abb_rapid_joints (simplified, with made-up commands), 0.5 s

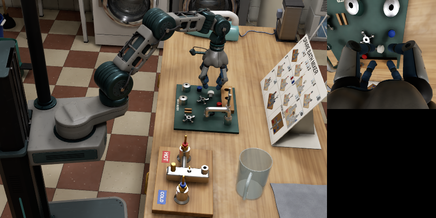R joints -23 -4 40 72 17 72 -19, 636 227 76, -3 -12 -99, 86 50 -9, 53, tips 0 -36 158, 36 0 157, 0 36 158, -36 0 157. Torso joints 579. Base. Camera 187 -1316 1221, 12 77 -63, 99 -13 3
MoveAbsJ [-22.6,-4.2,40.0,72.0,16.7,72.0,-19.4], v10, fine, tool0;
g_MoveTo 52.8;
Set_thumb [0.0,-35.7,157.5];
Set_index [35.9,0.0,157.4];
Set_middle [0.0,36.0,157.7];
Set_ring [-35.9,0.0,157.3];
Set_torso [578.9];
Set_base [0.0,0.0,0.0];

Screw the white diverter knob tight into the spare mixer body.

MoveAbsJ [-22.2,-4.0,40.6,76.8,8.1,64.9,-18.6], v80, fine, tool0;
Set_thumb [0.0,-35.1,157.5];
Set_index [35.6,0.0,157.3];
Set_middle [0.0,35.8,157.6];
Set_ring [-35.5,0.0,157.3];
